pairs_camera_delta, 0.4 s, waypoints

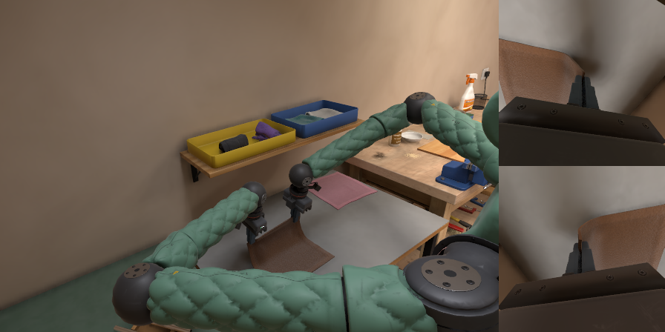R 179 209 1299, -4 84 55, 61 45 -65, 3. L 6 267 1187, -3 83 55, -61 -45 65, 4. Camera 856, -6 -90 -43

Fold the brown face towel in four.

R: position x=+19 y=-4 z=-30 rotation rx=+7.1 ry=-2.8 rz=+4.8 grip=-3 | L: position x=+19 y=+3 z=-32 rotation rx=+7.2 ry=-2.9 rz=+4.9 grip=-4
